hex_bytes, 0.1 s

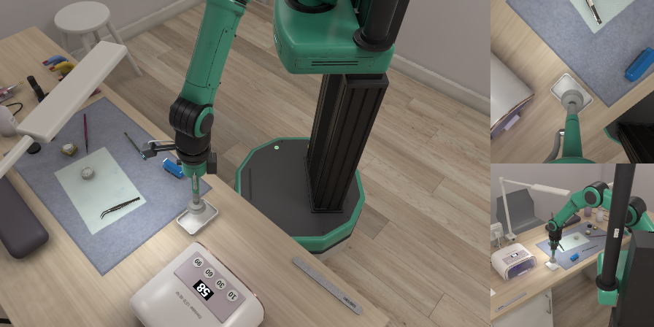R -117 769 471, -6 99 -10, -9 10 99, 40. Camera 812, 0 79 62, 100 0 0

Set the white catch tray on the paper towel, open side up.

7D7808861800800800000
